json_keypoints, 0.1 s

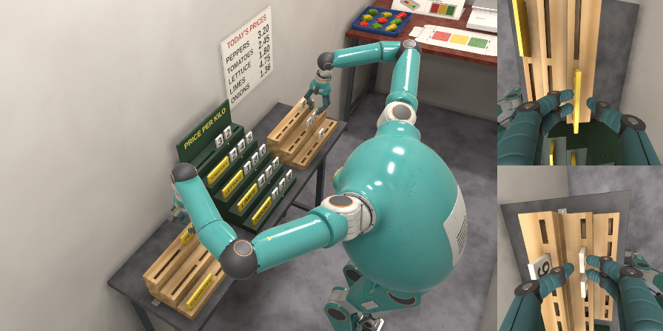R 447 -407 133, 16 0 -99, -99 1 -16, 17, tips 0 -18 145, 12 17 146, -12 16 146. L 511 387 176, 16 0 -99, 99 -1 16, 18, tips 0 18 145, 12 -17 146, -12 -17 147. Base. Camera -150 945 1191, 43 -59 -68, -85 -53 -7
{"right": {"points": [427.8, -406.2, 251.2, 465.4, -406.6, 135.8, 428.8, -406.4, 129.8], "thumb": [0.0, -17.6, 145.1], "index": [11.5, 16.8, 146.4], "middle": [-11.5, 16.4, 146.0]}, "left": {"points": [492.2, 387.1, 294.6, 529.7, 387.3, 179.0, 492.2, 387.6, 173.1], "thumb": [0.0, 18.2, 145.5], "index": [11.5, -17.2, 146.4], "middle": [-11.5, -16.7, 146.5]}, "base": [0.0, 0.0, 0.000]}

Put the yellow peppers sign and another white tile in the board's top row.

{"right": {"points": [428.6, -405.3, 248.8, 465.0, -406.0, 133.1, 429.6, -405.8, 127.5], "thumb": [0.0, -15.6, 145.1], "index": [11.5, 14.4, 146.4], "middle": [-11.5, 14.4, 146.0]}, "left": {"points": [492.2, 387.1, 291.6, 529.1, 387.2, 175.9, 492.8, 387.6, 170.2], "thumb": [0.0, 15.7, 145.4], "index": [11.5, -15.3, 146.4], "middle": [-11.5, -14.3, 146.5]}}
